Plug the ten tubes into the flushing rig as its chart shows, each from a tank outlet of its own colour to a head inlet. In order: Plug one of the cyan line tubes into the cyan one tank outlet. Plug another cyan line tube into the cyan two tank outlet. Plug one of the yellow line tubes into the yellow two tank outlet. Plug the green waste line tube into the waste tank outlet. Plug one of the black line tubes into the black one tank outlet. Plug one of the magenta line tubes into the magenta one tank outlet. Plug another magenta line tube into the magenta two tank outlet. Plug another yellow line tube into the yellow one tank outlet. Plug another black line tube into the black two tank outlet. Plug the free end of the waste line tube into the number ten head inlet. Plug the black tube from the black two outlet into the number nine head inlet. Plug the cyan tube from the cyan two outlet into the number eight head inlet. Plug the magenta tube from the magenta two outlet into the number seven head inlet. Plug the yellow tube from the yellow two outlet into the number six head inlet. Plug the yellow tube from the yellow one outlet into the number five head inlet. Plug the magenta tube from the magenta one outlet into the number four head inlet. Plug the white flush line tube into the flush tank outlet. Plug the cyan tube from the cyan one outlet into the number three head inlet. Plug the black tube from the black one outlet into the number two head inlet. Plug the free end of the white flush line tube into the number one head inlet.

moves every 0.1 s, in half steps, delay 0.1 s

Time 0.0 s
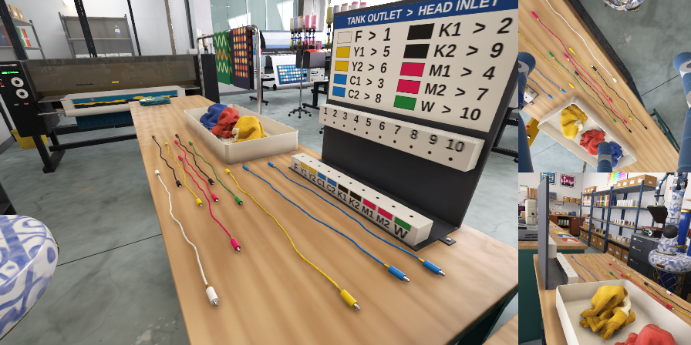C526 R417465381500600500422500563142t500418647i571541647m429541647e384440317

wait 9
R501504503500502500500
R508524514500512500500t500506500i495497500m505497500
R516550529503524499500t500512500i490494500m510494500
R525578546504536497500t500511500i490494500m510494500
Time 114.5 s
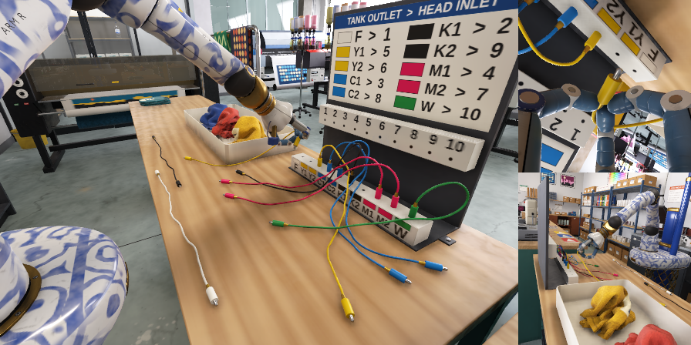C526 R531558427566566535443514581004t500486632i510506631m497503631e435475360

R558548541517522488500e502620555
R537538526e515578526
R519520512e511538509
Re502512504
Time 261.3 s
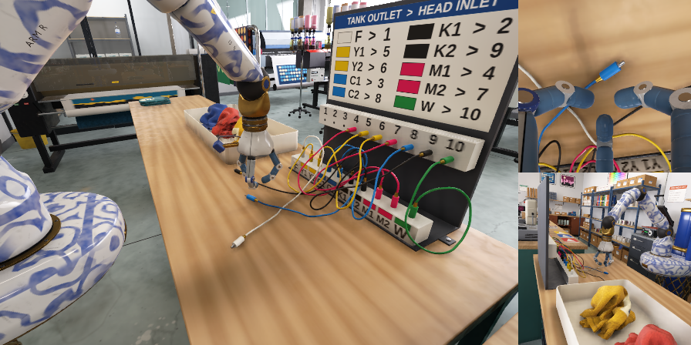C526 R497578395499600500525500597024t500480633i517510633m483510633e455466344

R500520496500530500500
R500530496500546500500
R499536494500552500500
R498540496500538500500
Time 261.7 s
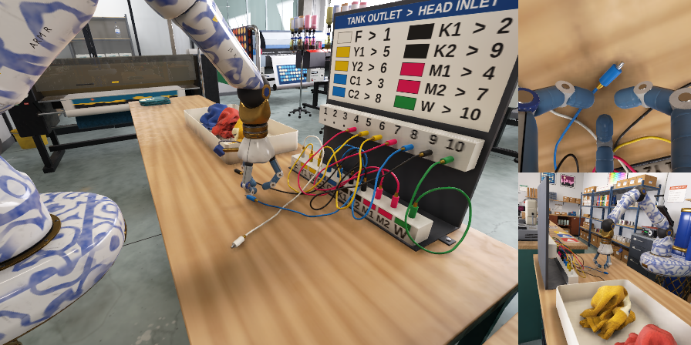C526 R497583394499600500548500588024t500480633i517510633m483510633e455467346

R500540498500520498500
R500534500
R500524500
R500512500
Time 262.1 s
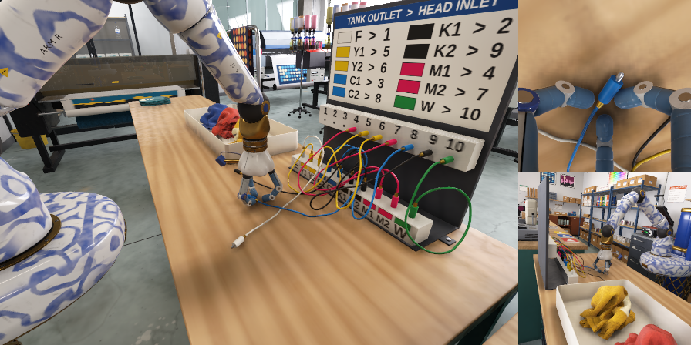C526 R497591393500600500560500580024t500480633i517510633m483510633e457471350

R500504500500500500500
hold
hold
Rt500505500i496498500m504498500
hold
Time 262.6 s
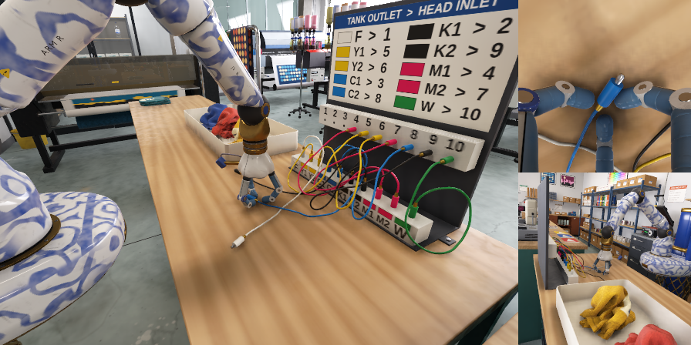C526 R497592393500600500560500580023t500480632i517509632m483510632e458471350

Ri496498500m504498500
Rt500498500i501500500m504498500
Rm504498500
Rm504498500
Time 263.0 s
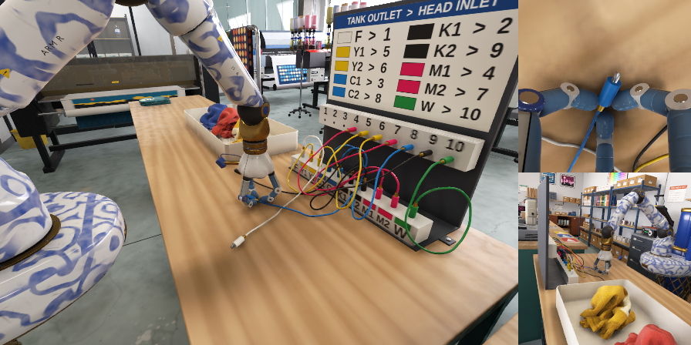C526 R497592393500600500560500580015t500484632i514508632m487508632e458471350

Rm504498501
Rm503498501
Rt500500501m504497501
Rm504497501
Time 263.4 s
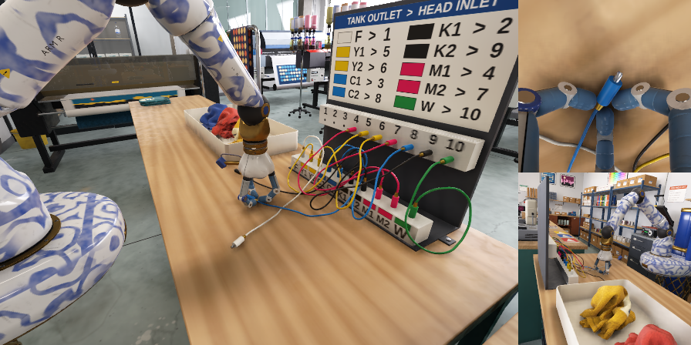C526 R497592393500600500560500580013t500482632i515508632m492505632e458471350

Ri499500500m500499500
Rt500503499i496498498m502499497
Rt500506497i493496496m505497495
Rt500506497i492496496m506496495
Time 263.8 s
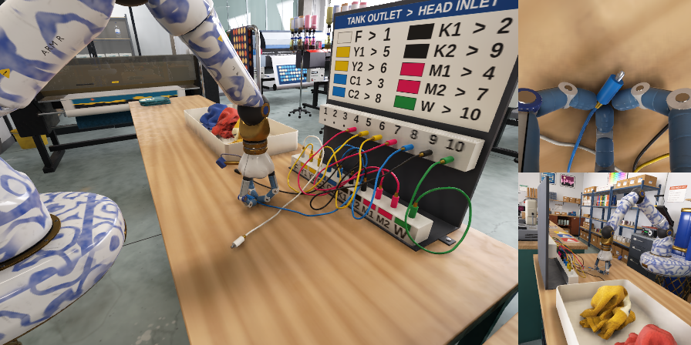C526 R497592393500600500560500580010t500483632i514508632m495503632e458471350

Rt500505498
Rt500503499i498498499m503497498
hold
Rt500504499i498498499
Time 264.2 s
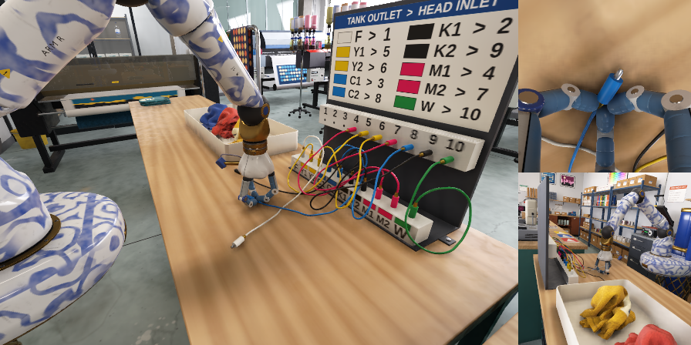C526 R497592393500600500560500580005t500485631i510506630m497503630e458472350

hold
R504484500
R508458505t500505498i496497498m505496497
R511432507502516498500t500504498i497498498m504496497
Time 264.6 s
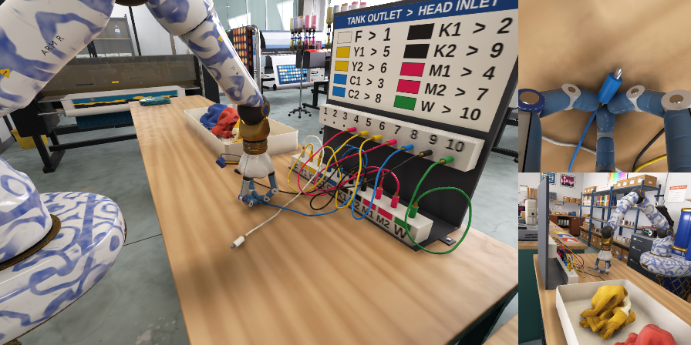C526 R497591393500600500560500580005t500485632i510506630m497503631e457471350

R511418509505540494500
R511418507507558491500t500505498i496497498m505496497e459456490
R511426507509566489500t500506497i495497497m505496496e456460493
R519436510511568491500i494496497m506495495
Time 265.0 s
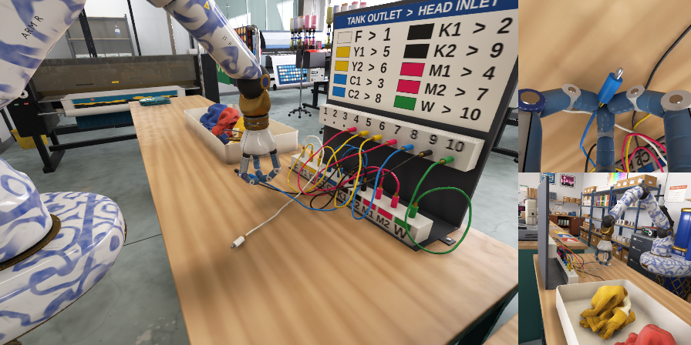C526 R500575395505600503578495563004t500486632i510506631m497503631e450463348

R528448519511568491500t500507496i494496496m507495494
R539462526513568489500
R549472531515568490500
R555478534517568490500
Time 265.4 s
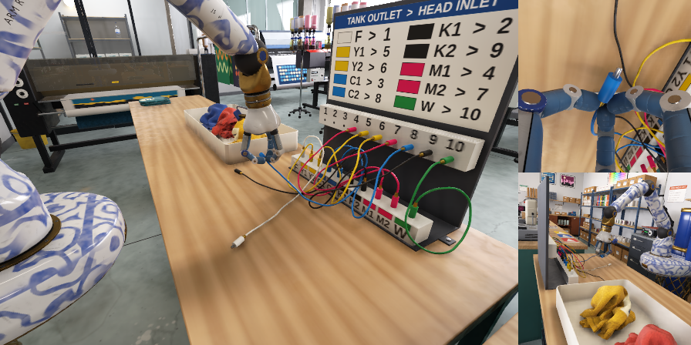C526 R506564399514599506598485516003t500486632i509506631m497503632e444459350

R557482536519568488500
R556482538521566488500
R558480538525566489500
R560480539527566489500
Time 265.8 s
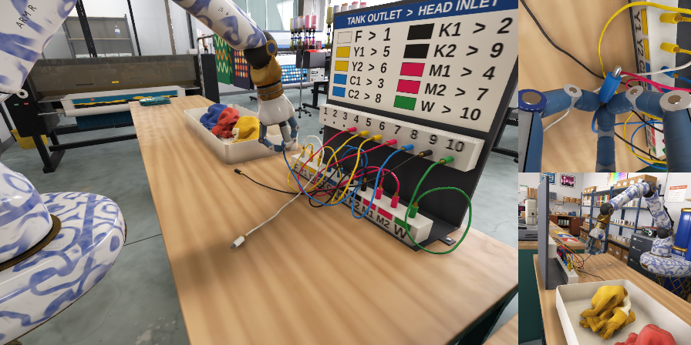C526 R518559407525596509591479464003t500487632i509506631m497503632e444462357

R559482536527564489500
R560484539529562489500
R562488539533560489500
R562500537535560490500
